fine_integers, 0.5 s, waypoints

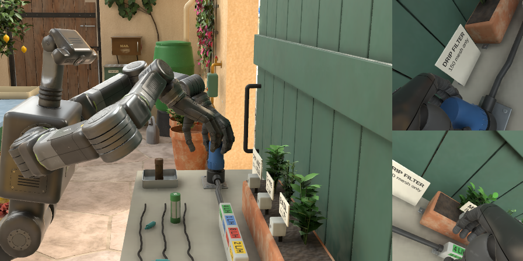R 484 -174 206, 8 -1 -100, 98 -17 8, 39, tips 15 20 125, 21 74 126, 4 74 125, -12 75 122, -27 77 109. L 553 111 119, 0 0 -100, -81 59 0, 40, tips 15 -20 124, 21 -75 125, 3 -75 125, -13 -69 121, -28 -70 109. Base. Camera 369 -1432 548, 8 97 -23, 100 -8 0
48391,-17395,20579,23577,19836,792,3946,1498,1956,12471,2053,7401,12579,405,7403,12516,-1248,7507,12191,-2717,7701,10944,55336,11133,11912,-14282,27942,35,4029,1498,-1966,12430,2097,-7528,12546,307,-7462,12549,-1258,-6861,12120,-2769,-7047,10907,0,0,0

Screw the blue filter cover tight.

48399,-17408,20576,23590,19843,810,3978,1498,1959,12474,2050,7407,12577,382,7374,12509,-1245,7513,12188,-2710,7713,10944,55378,11290,11874,612,31390,-8,2531,1709,-4698,11704,2036,-5791,12190,414,-6594,12320,-1260,-6854,12123,-2758,-7120,10905,-14,10,-1
